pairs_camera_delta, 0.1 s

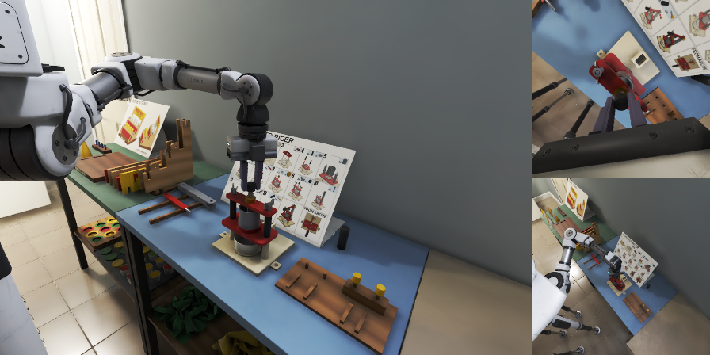R -38 18 618, -6 92 38, 93 -9 36, 23. Base. Camera 456, 6 -92 -38

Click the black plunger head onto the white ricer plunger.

position x=+0 y=+0 z=+0 rotation rx=+0.0 ry=+0.0 rz=+0.1 grip=+10 | base forward=+0 left=+0 turn_left=+0.0
